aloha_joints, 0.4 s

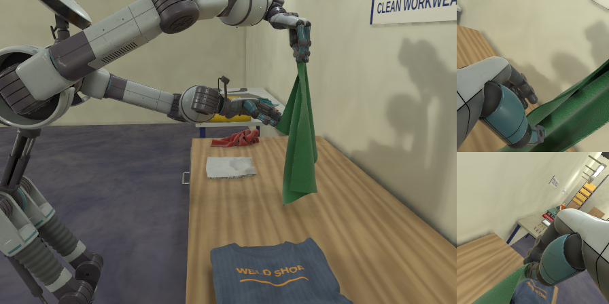R joints 143 8 -111 61 69 -115 108, 885 -105 1341, 11 -33 -94, 28 -89 35, 0, tips 21 48 154, 31 64 155, 6 63 154. L joints 91 24 -72 112 1 -96 151, 815 -52 1125, 79 -45 -42, -50 -87 0, 42, tips 22 -26 153, 30 -89 155, 6 -89 154. Torso joints 466. Base. Camera 542 -1377 1417, 8 95 -29, 100 -9 0
[1.585, 0.416, -1.260, 1.949, 0.012, -1.684, 2.641, 0.36, 0.022, -0.026, 0.153, 0.030, -0.089, 0.155, 0.006, -0.089, 0.154, 2.501, 0.135, -1.944, 1.071, 1.209, -2.011, 1.878, 0.00, 0.021, 0.048, 0.154, 0.031, 0.064, 0.155, 0.006, 0.063, 0.154, 0.466, 0.000, 0.000, 0.000]

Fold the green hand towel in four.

[1.581, 0.406, -1.260, 1.927, 0.003, -1.669, 2.642, 0.36, 0.021, -0.026, 0.153, 0.030, -0.090, 0.155, 0.006, -0.089, 0.154, 2.500, 0.135, -1.944, 1.070, 1.209, -2.011, 1.879, 0.00, 0.025, 0.077, 0.142, 0.028, 0.043, 0.146, 0.006, 0.056, 0.150, 0.466, 0.000, 0.000, 0.000]
